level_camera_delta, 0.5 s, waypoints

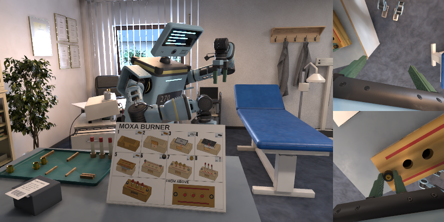R 171 413 1109, 0 100 0, -91 0 41, 25. L 313 138 1443, 0 100 0, 62 0 79, 110. Base. Camera 512, 0 21 98, 100 1 0

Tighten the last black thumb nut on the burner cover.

R500500500500596500491 B500500500
